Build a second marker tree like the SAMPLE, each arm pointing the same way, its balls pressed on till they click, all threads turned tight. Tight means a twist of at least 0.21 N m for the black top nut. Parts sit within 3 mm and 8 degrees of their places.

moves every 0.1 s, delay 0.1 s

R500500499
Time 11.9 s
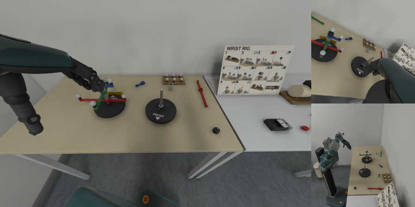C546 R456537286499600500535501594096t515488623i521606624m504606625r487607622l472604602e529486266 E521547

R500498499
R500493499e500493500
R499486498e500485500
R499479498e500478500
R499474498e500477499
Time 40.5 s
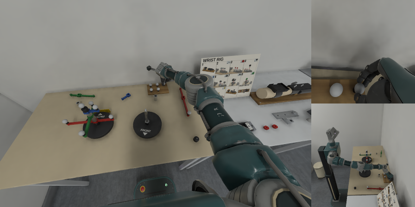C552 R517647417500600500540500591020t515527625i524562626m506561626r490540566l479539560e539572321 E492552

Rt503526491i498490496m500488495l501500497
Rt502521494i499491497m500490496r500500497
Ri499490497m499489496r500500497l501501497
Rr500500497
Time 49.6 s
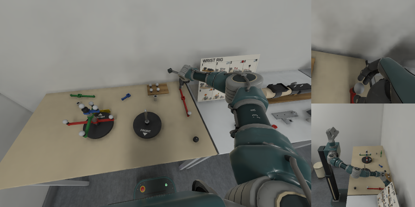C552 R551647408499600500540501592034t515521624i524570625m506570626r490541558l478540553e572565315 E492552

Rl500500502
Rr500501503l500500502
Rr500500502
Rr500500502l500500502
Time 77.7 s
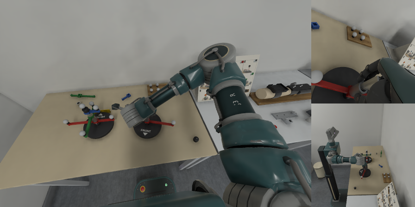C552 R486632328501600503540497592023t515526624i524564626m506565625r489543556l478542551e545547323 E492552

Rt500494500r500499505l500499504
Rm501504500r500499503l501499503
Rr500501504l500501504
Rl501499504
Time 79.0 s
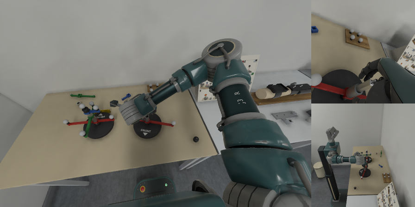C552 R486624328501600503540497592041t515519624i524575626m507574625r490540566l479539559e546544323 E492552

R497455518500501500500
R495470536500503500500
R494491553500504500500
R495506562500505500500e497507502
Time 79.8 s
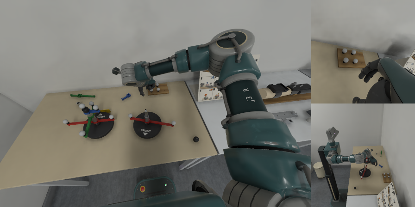C552 R485614364501600501548498588041t515519624i524575626m507574625r490540566l479539559e548538321 E492552

R508522563500505501500e482527505
R510525560500504500500e478529504
R510526552501503500500e478528502
R509526541501502500500
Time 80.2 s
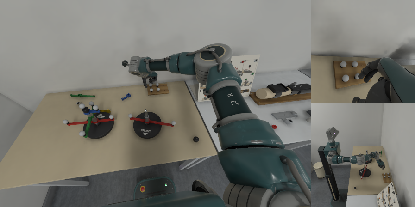C552 R489623389500600499553500585041t515519624i524575626m507574625r490540566l479539559e542547323 E492552

R506525525501502500500
R503521512
R500512503
R499504500
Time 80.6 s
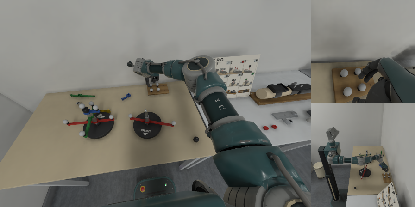C552 R492632399500600499555500583041t515519624i524575626m507574625r490540566l479539559e535556323 E492552

hold
hold
R499507499
R499515499
R498522499
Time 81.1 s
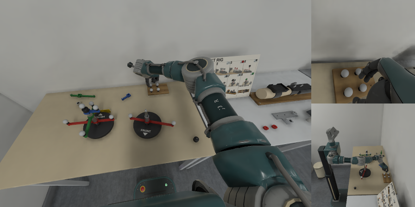C552 R491634399500600500555500583041t515519624i524575626m507574625r490540566l479539559e534558323 E492552

R498525499500500501500
R498524499
R499521499
R500515499
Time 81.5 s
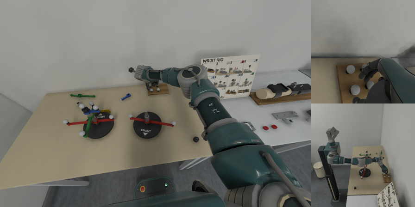C552 R491643400500600500555501583041t515519624i524575626m507574625r490540566l479539559e532564322 E492552

R500510498e494506498
R499504498
hold
hold
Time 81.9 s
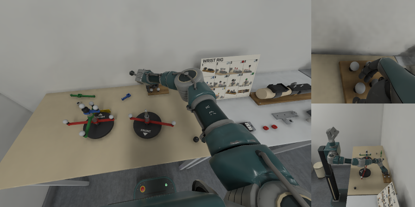C552 R491648400500600500555500583041t515519624i524575626m507574625r490540566l479539559e530567322 E492552

hold
Rt500505500i500494500m500495500
hold
Ri500494500
Rt500504500i500494500m500495500
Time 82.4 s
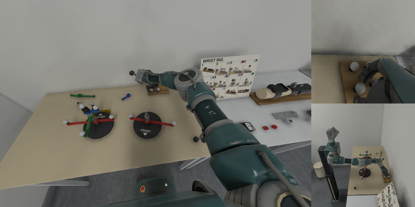C552 R491648400500600500555500583032t515523624i524569626m506570625r490540566l479539559e530567322 E492552

Ri500494500
Rt500504500i500494500m500495500
Rt500504500i500494499m500495500
Rt500504500i500494499m500495500
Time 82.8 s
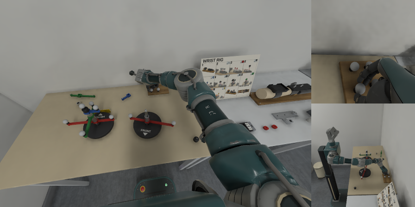C552 R491648400500600500555500583022t515527624i524562626m506565625r490540566l479539559e530567322 E492552

Rt500499500i500499500m500495500
Rt500510497i499496498m500497498r500500499l500500499
Rt502521493i498491497m499493496r500500497l501500497
Rt502522493i498491497m499493496
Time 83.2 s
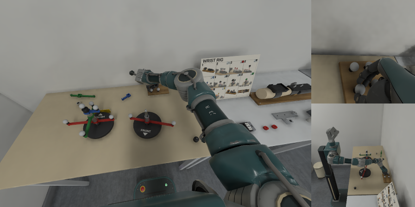C552 R491648400500600500555500583018t515528624i524560625m507562625r490540565l478539559e530567322 E492552

Rt502519494r500500497l501501497
Ri498490497m500491497r500500497l501500497
Rl500500498
Rt502519494i498489496m500491496r500500497l500500498
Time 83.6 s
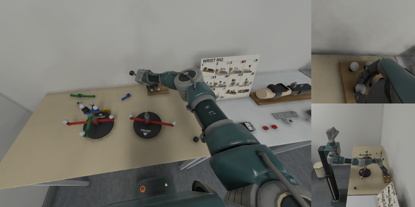C552 R491648400500600500555500583016t515530624i524560625m506562625r490540561l479539555e530567322 E492552

hold
R500498498t502521493m499490495r500501497l500501498
R500490498l500501498
R501480497t502522493i498489496
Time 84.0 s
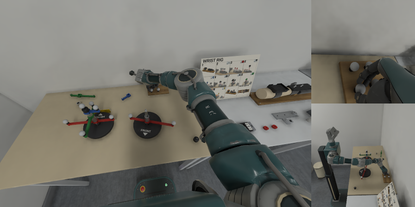C552 R491648399500600500555500583016t515529624i524559625m506562625r490541558l479540553e530567322 E492552

R505472489t502523492m500490496r499501499l500501499
R511468478500501500500l500501499
R517469467500502499500t502525491i497488495m500489495r500501499e538468501
R520473461500502499500t503526490i497487495m500488494r500501499
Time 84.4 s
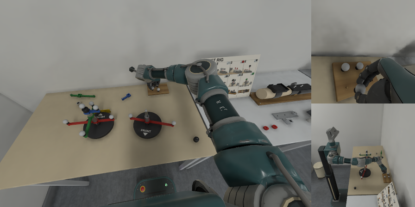C552 R494637394500600500556500583016t515530624i524559625m506562625r490542557l478541551e538559323 E492552

R519485461500502499500
R516497465499502500500r500501499
R510508476
R504513488499501500500e502504500
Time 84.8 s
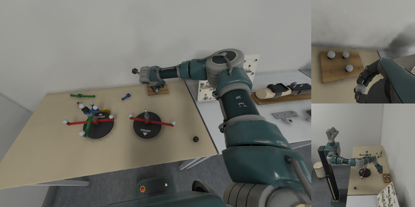C552 R501632380500600501558499581015t515530624i524559625m506562625r490543556l478541551e552550322 E492552

R500511495
hold
hold
hold
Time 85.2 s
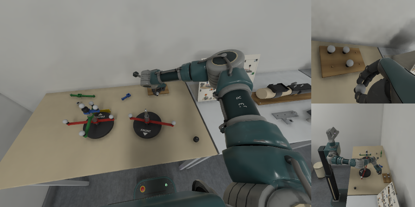C552 R502635378500600500558500581015t515530624i524559625m506562625r490543556l478541551e553551322 E492552

R500499499
hold
hold
B502505502
B506514505
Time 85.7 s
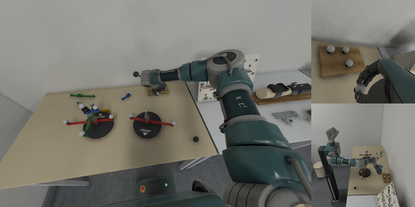C552 R502635379500600500559500581015t515530624i524559625m506562625r490543556l478541551e553551322 E492552

B510526510
B514536514
B518546517
B521553519
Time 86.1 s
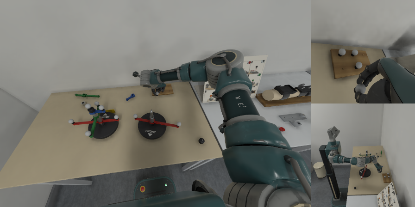C552 R501635379500600500558500581015t515530624i524559625m506562625r490543556l478541551e551551322 E492552

B523560522
B524564524
B526567525
B526567525
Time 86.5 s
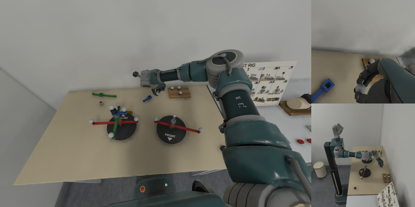C552 R501635379500600500558500581015t515530624i524559625m506562625r490543556l478541551e552551322 E492552

B526567525
B524564524
B523560522
B520553520
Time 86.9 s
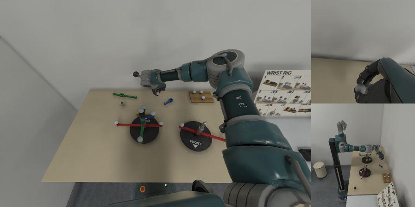C552 R502635378500600500559500581015t515530624i524559625m506562625r490543556l478541551e553551322 E492552

B518546517
B515537514
B511527510
B507516506
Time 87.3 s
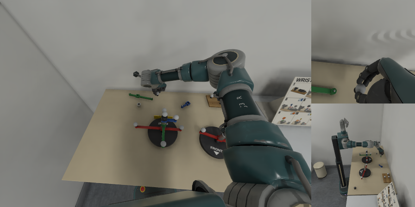C552 R503635378500600500559500581015t515530624i524559625m506562625r490543556l478541551e554551322 E492552

hold
hold
hold
hold
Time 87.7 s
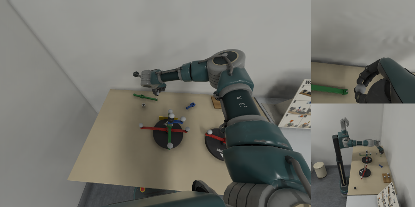C552 R502635378500600500559500581015t515530624i524559625m506562625r490543556l478541551e554551322 E492552

hold
hold
hold
hold
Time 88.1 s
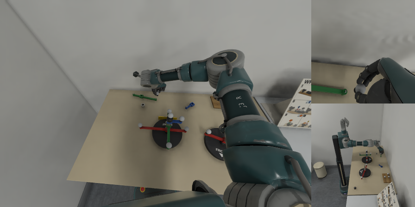C552 R502635379500600500558500581015t515530624i524559625m506562625r490543556l478541551e553551322 E492552

hold
R498503499
R496508500
R493513502500500501500
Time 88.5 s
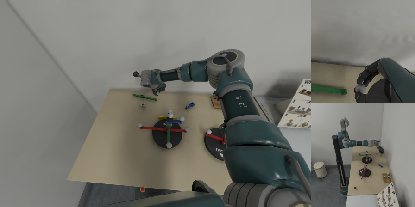C552 R502635379500600500559500581015t515530624i524559625m506562625r490543556l478541551e553551322 E492552

R492514504
R494514502499500501500
R497512500
R499508499
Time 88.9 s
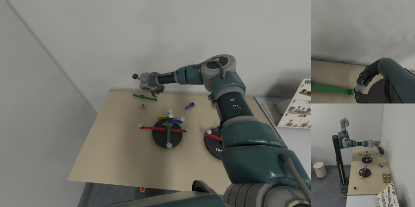C552 R500641380499600499559501581015t515530624i524559625m506562625r490543556l478541551e550555322 E492552

R499505498
R499502499
hold
hold
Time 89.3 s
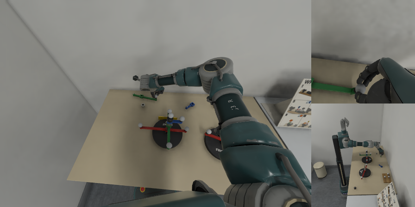C552 R499644380499600499559502581015t515530624i524559625m506562625r490543556l478541551e549557323 E492552

hold
R499500498
R499501498
R499502499
R499503499
R499504499
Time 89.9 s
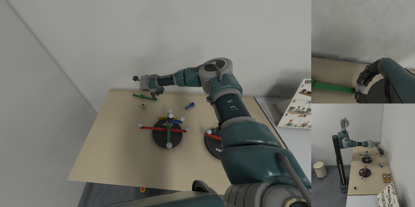C552 R499644380499600499559501581015t515530624i524559625m506562625r490543556l478541551e549558323 E492552

R499504498
R499503498
hold
hold
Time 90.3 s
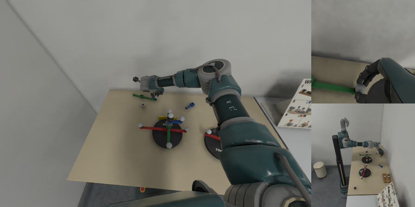C552 R499646380499600499559501581015t515530624i524559625m506562625r490543556l478541551e549559322 E492552

hold
R499500499
R499503499
R499505499
R499507499
R500509499
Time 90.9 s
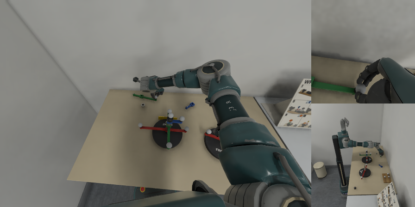C552 R499647380499600499559501581015t515530624i524559625m506562624r490543556l478541551e548559323 E492552

R500510498e497504500
R500511498e497505500
R499500500500500500500
R500500499
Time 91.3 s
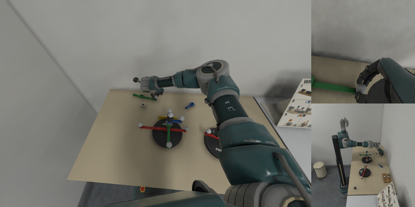C552 R499647381499600500559501581015t515530624i524559625m506562624r490543556l478541551e548560324 E492552

hold
hold
hold
hold
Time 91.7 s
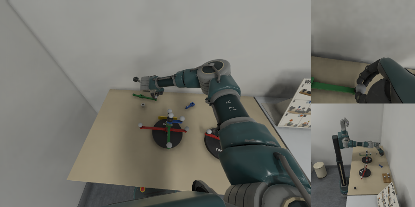C552 R499646381498600499559501581015t515530624i524559625m506562624r490543556l478541551e548559323 E492552

R500500497
hold
hold
hold
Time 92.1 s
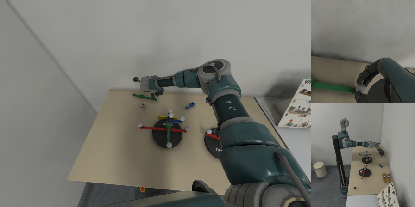C552 R499646380498600500559501581015t515530624i524559625m506562624r490543556l478541551e549559323 E492552

Rt501514496i499493498m500494498
R499499498t499500500i500499500m500499500
Rt500499500i500501500m500501500
Rt500499500i499502500m500501500
R499500499t500499500i500502500m500502500
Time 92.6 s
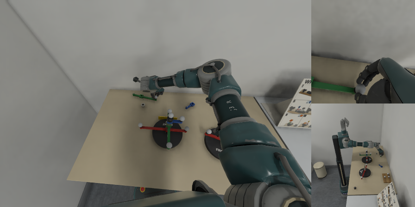C552 R499646380498600500559501581019t515528624i525560625m506563625r490543556l478541551e549559323 E492552

Rt500498500i500502500m500503500
Rt500491500i500512500m500510500r500499504l500500502
Rt500490500l500499503
Rt500494500r500498507l501498506
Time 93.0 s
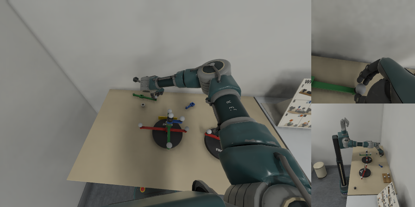C552 R499646380498600499559501581027t515525624i524565626m506568625r490543556l478541551e549559323 E492552

hold
Rr500500503l500500503
Rr500500502l500500502
Rr500500502l500500502
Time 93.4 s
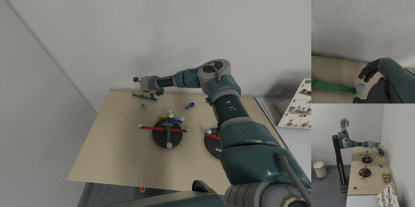C552 R499646380498600499559501581040t515519624i524574626m506574625r490541564l478540558e549559323 E492552

hold
Rr500500502
R500499499
R500493499
R500482498
R506474494
R519472485
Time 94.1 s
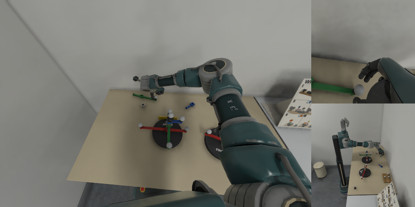C552 R500643380498600500559501581040t515519624i524574626m506574625r490541566l478540559e550557322 E492552

R535476476500501499500
R546482470500502499500e547482487
R552488467499503499500e551483482
R555491466499503500500e554488477
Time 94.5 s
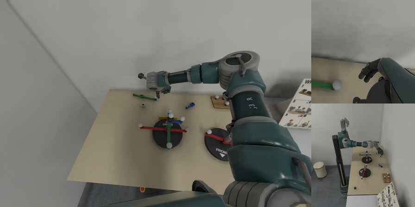C552 R511634372499600500560501580040t515519624i524574626m506574625r490541566l478540559e564550319 E492552

R556493468499503500500e553492473
R558493473500503499500e552495469
R560493479499503499500e549496465
R561492487499504499500
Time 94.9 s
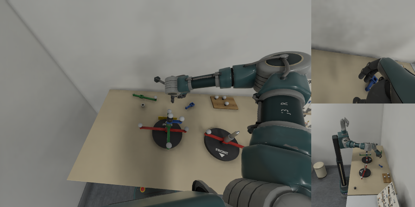C552 R534631360499600500563501578040t515519624i524574626m506574625r490541566l478540559e585546309 E492552

R562492497500504499500e545507459
R562492506500504499500
R562493514500503499500
R560493520500503499500
